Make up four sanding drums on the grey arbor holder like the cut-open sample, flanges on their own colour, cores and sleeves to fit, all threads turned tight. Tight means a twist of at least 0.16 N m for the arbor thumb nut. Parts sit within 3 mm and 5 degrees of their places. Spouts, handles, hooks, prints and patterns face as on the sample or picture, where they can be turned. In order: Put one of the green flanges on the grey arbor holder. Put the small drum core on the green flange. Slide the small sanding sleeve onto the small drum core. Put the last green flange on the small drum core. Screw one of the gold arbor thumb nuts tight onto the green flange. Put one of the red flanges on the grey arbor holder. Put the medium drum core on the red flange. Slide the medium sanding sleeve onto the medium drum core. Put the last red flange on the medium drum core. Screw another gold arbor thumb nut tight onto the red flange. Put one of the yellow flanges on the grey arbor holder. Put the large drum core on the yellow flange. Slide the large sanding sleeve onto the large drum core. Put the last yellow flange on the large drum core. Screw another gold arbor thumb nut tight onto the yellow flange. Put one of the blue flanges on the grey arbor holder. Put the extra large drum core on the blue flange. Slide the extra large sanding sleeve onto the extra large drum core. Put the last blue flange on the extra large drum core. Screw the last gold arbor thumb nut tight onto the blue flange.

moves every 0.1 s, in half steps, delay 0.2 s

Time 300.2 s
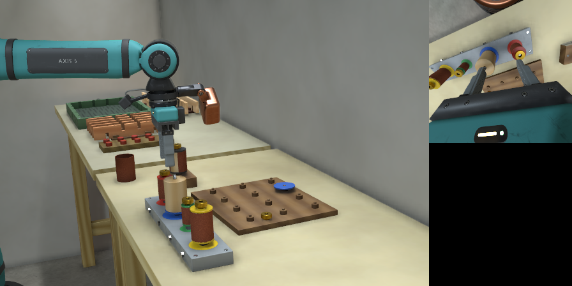C514 R467593597500600499476501597067

R437506632502494500500
R437508632
R435510633502496500500
R435510633502496500500
R435512633502496500500
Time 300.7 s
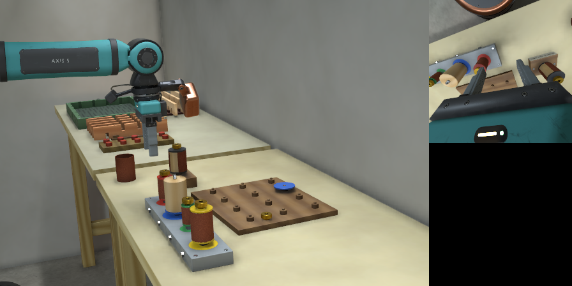C514 R454594624500600499472501596067

R437512632502494502500
R437516634
R437518634502494502500
R437522632
R438526630502496500500
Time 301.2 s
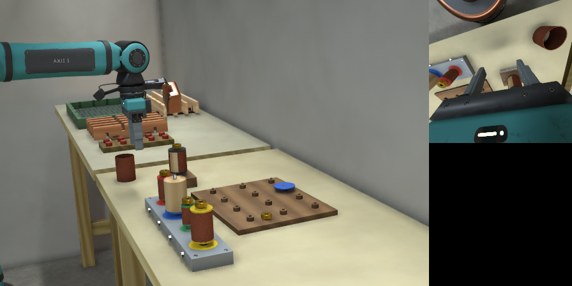C514 R441597651500600499469501595067

R442530619502496500500
R449536605502496502500
R461538576
R474536549502498502500
R487524523
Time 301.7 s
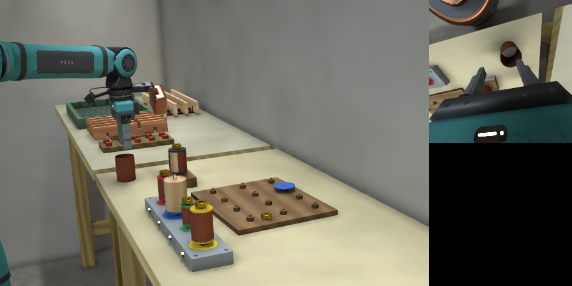C514 R430604674500600499466501594067

hold
hold
hold
hold
R500508498
R502520498
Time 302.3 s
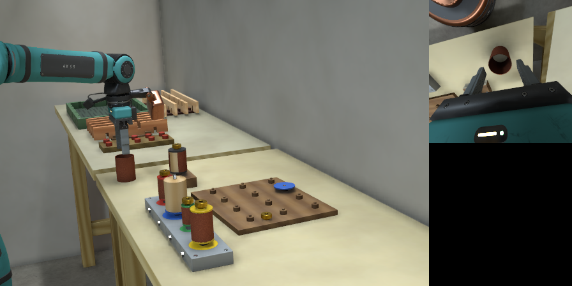C514 R429607678500600500465500594067

R502536498
R500546498
R498544498
R498534498
hold
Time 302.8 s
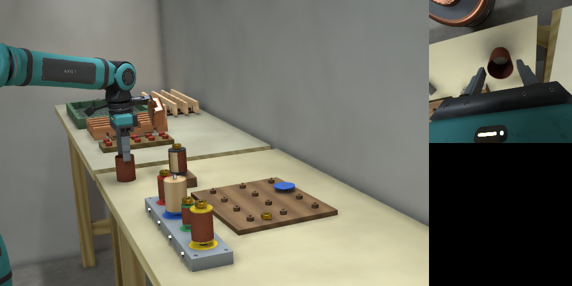C514 R429614677500600500465500594067

hold
hold
R500498498500500500484
hold
hold
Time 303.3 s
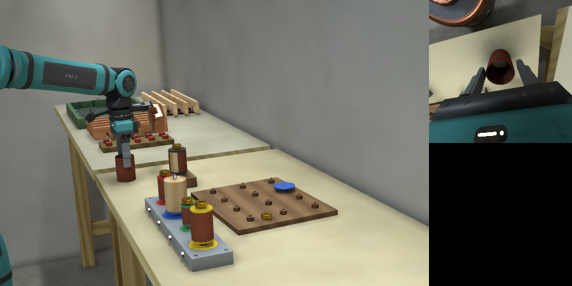C514 R429617677500600500465500594063

hold
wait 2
R500484498
R502468491500498500500
R512448469500496500500
R524438440500494500500
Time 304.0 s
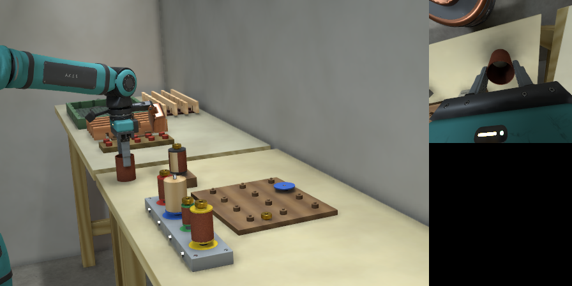C514 R429615677500600500465500594052

R538434412500492500500
R545438394500492500500
R549442387500492498500
R552448382500492498500
R552452380498492498500
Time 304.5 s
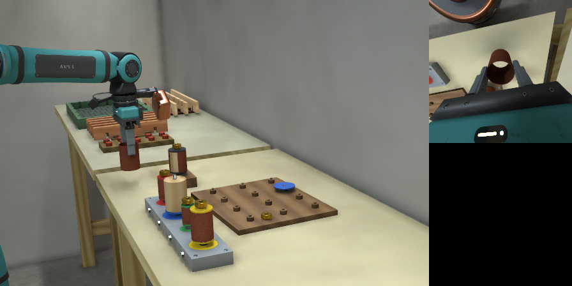C514 R437603661500600501460499592052

R554454380498492498500
R552456380498492500500
R554456380500492498500
R554460380498492500500
R553460378498492498500
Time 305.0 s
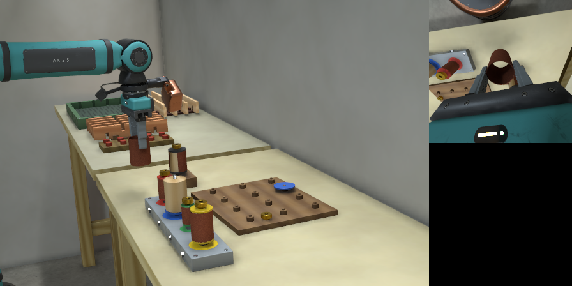C514 R448594637500600501455499589052

R555462378498492498500
R555462378498492498500
R555466378498490498500
R555468376498490500500
R555470376498492500500
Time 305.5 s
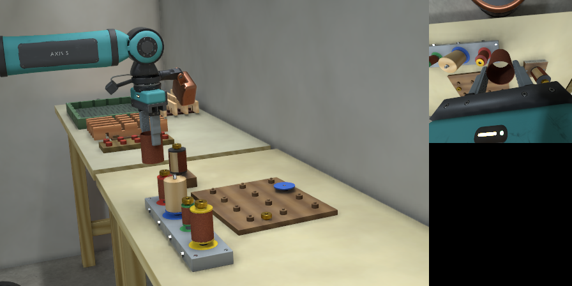C514 R460586612500600501450499587052

R555474376498492500500
R551484385498492498500
R545494398
R533508425498494498500
R520514451
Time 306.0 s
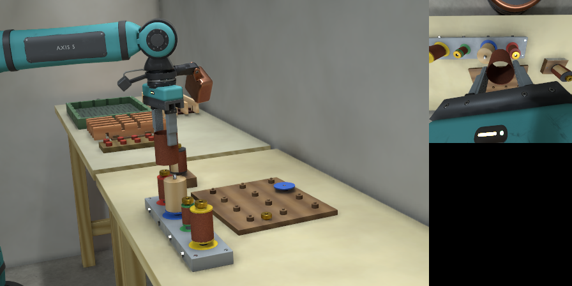C514 R471582588500600501445499584052

R509514476
hold
hold
hold
hold
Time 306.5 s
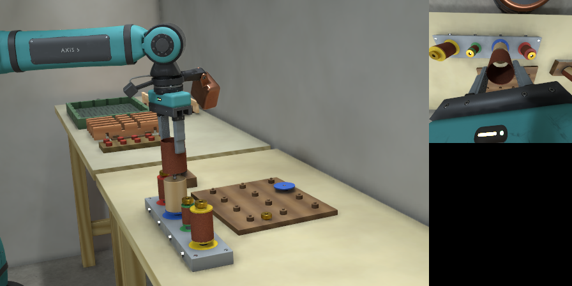C514 R474584582500600500444500583052

R498506500
R498516498
R498524498
R498526498
R498524500
R498522500
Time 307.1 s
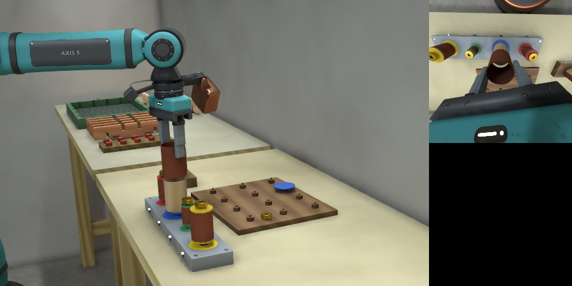C514 R474587581500600500444500583052

hold
hold
R498510500
hold
hold
hold
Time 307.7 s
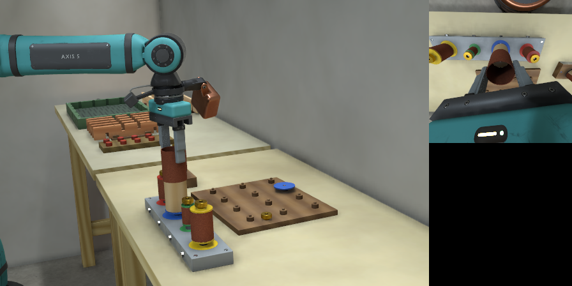C514 R474589581501600500444501583053

R498518500
R498528500
R498544500
R500556500
R500562500
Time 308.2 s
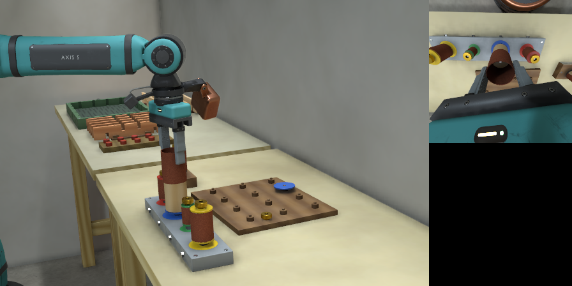C514 R473590582501600500444501583053

R500566500
R500560500500500502497
R498544498
R498538498
R498540500
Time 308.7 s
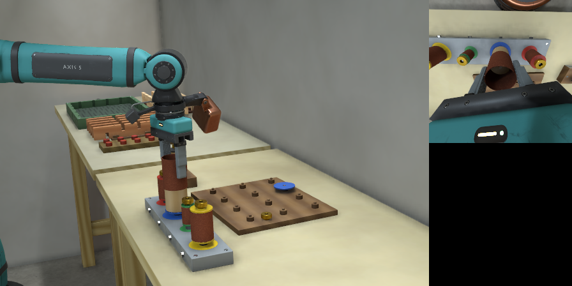C514 R474599582500600500444500583053

R500540500
R498538500
R498538500
R498534498
R498526498
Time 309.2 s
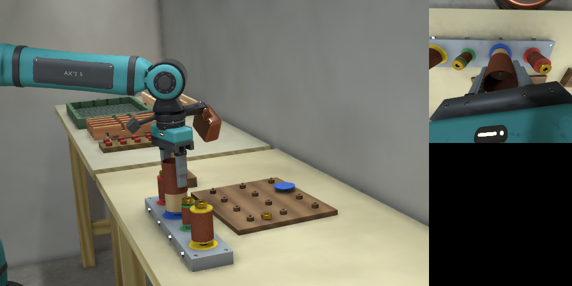C514 R474604582500600500444500583053

hold
hold
hold
hold
hold
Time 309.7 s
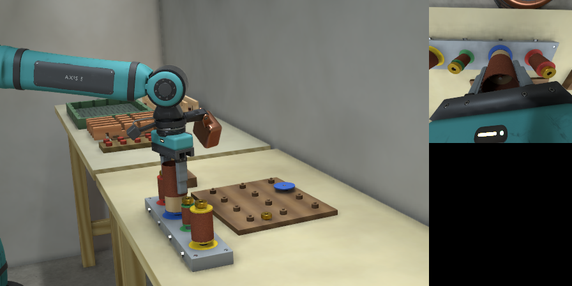C514 R473607582500600500444500583053

R500516500500500500496
R500524500500500500509
R500532500500500500509
R498536500500500500509
R498536498500500500509
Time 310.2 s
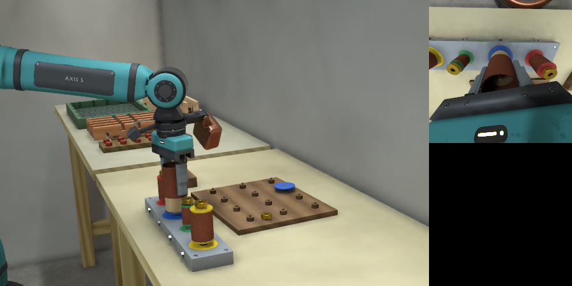C514 R474609582500600500444500583053

R496536499500500500509
R498532500
R498526500
R498520500500500500509
R498512500500500500509
